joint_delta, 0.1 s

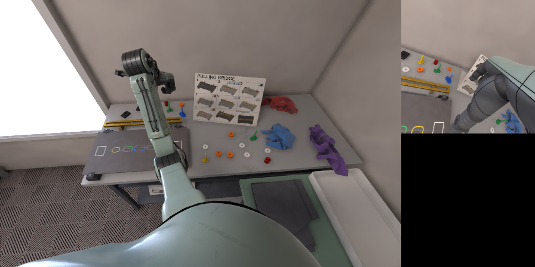R joints -41 45 102 -25 -114 23, 609 368 343, 0 0 -100, 100 1 0, 78, tips 20 -12 148, 19 119 149, 8 52 90, -13 48 80. Torso joints 715. Base. Head 18 52. Camera 102 24 829, 59 19 -79, 31 -95 0

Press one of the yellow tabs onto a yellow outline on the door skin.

R525453551538508473485t500511501i500487500m500500500r500500501
